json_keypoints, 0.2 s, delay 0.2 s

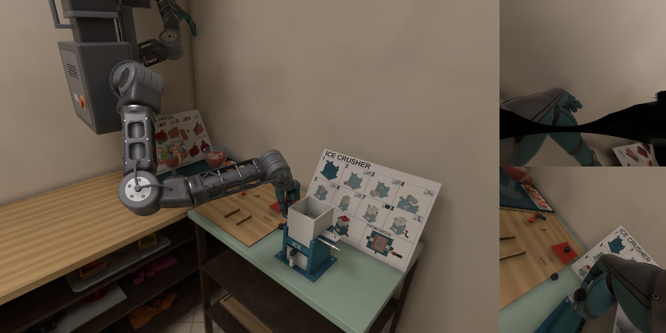R 352 -560 1019, 5 -11 -99, 92 39 1, 16, tips 17 26 124, 15 68 125, 7 44 70, -10 41 62. L 532 393 1544, 0 0 -100, -100 0 0, 96, tips 15 12 123, 21 -106 124, 4 -106 125, -13 -107 122. Base. Camera -262 -1113 1551, 57 70 -42, 77 -63 0
{"right": {"points": [345.5, -546.8, 1137.7, 335.4, -566.9, 1018.5, 368.1, -553.0, 1018.7], "thumb": [17.0, 25.5, 124.1], "index": [14.9, 68.4, 124.7], "middle": [6.7, 43.8, 69.8], "ring": [-10.0, 41.2, 61.7]}, "left": {"points": [531.9, 393.0, 1663.7, 473.9, 393.0, 1543.7, 589.9, 393.0, 1543.7], "thumb": [15.0, 12.0, 123.1], "index": [21.1, -105.6, 124.2], "middle": [4.0, -106.2, 125.3], "ring": [-12.6, -106.9, 121.5]}, "base": [0.0, 0.0, 0.000]}

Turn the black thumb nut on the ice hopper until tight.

{"right": {"points": [345.4, -546.8, 1138.0, 340.0, -565.0, 1018.8, 363.4, -555.0, 1018.9], "thumb": [-1.6, 33.6, 124.4], "index": [32.4, 61.4, 125.0], "middle": [6.6, 43.8, 69.5], "ring": [-10.0, 41.2, 61.5]}, "base": [-0.2, 0.0, 0.000]}
